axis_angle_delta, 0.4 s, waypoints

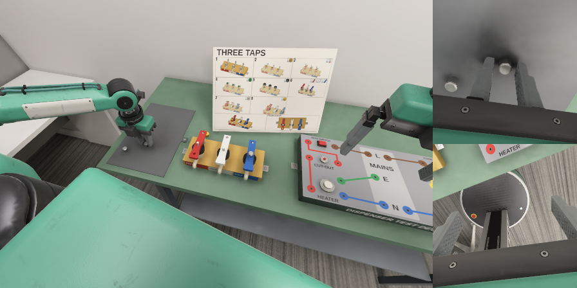R 395 -154 288, 0 0 -100, 0 -100 0, 110. L 387 448 23, -1 -1 -100, 19 -98 0, 27. Base. Head 25 52. Camera 122 33 546, 55 26 -79, 43 -90 0

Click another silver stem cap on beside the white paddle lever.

right position: 0.0 0.0 0.0; rotation: 0.68 -0.73 -0.02 0.1
left position: 0.0 0.0 -0.6; rotation: -0.54 -0.81 -0.24 0.1
base: 0.0 0.0 0.0
